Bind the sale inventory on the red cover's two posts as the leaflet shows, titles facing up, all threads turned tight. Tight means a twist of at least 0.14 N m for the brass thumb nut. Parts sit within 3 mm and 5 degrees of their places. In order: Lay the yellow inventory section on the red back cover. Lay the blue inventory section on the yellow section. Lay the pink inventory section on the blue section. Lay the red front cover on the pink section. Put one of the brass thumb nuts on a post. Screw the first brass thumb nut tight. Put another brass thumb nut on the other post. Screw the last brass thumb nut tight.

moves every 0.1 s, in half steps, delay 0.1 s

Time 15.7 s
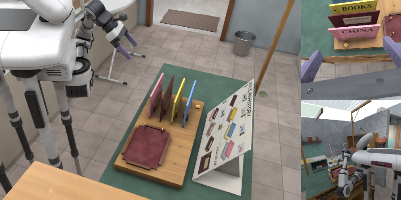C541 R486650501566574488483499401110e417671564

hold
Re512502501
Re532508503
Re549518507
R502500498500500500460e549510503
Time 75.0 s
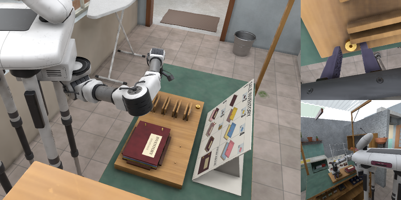C541 R514718510499600500468500405033e495653421

R500512500
hold
hold
R500500500500500500482
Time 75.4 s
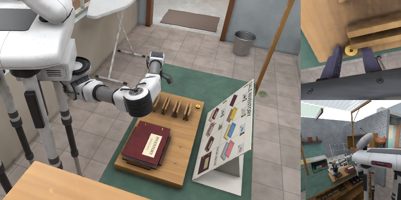C541 R514722510500600500468500405033e495655422

hold
hold
hold
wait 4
R500488500500496500500
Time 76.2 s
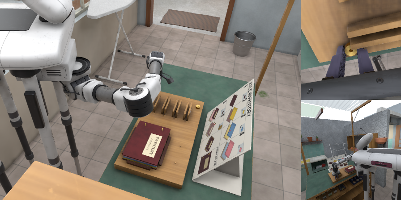C541 R514722510500600500468500405021e495655422

R500474500500492500500
R500454498500484500500
R502442496500474500500
R503444486500456500500
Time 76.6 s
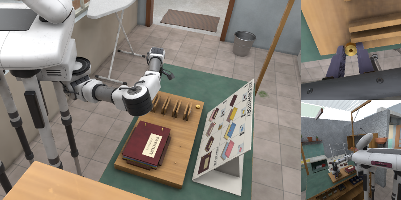C541 R514715510500600500476500403021e495653421

R505456473500438500500
R510472459500416500500
R511484449500402502500e484548461
R512492442500394502500
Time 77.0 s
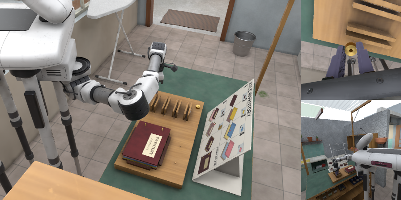C541 R515706503500600500526500403021e492654417

R514496440500392502500e467524457
R512498438500392500500e462512460
R512500436500392500500e453500459
R514502436502390502500e452502459
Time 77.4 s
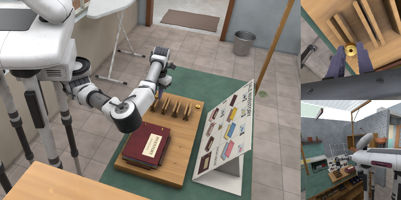C541 R517706490500600500586500449021e485661409

R515502434500390502500e450496461
R513502434500392500500e454504467
R513502434500392500500e455504469
R514502436500392502500e459508472
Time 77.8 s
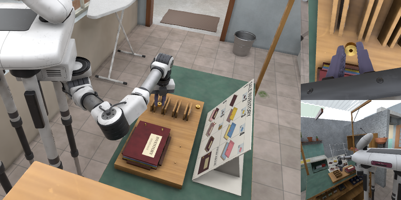C541 R520706477500600500597500524021e475661401

R514502436500390502500e457502474
R514504436500390502500e457504474
R513502434500392500500e456496478
R513504434502392500500e460500482
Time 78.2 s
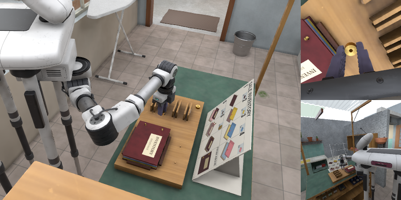C541 R523707463500600500552500585021e466663395

R514504436500394500500e460494484
R512504444500404500500e471504487
R509504453500416500500e481516490
R507504467500440500500
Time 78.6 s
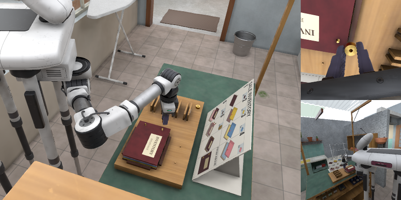C541 R525708451500600500483500599021e458663392

R504504479500464500500
R503502492500482500500
hold
hold
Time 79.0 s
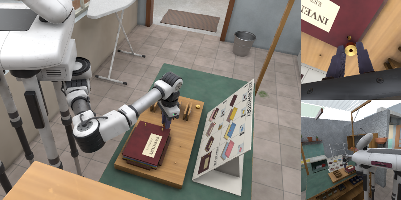C541 R526708447500600500460500592021e457666391

hold
R496500498500496500500
R492502497500492500500
R485506495500488500500
R483508496500486500500
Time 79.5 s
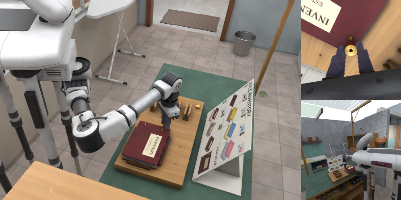C541 R525708446500600500458500591021e456666390

R487508495500490500500
R494510497500494500500
R498512498
R500512500
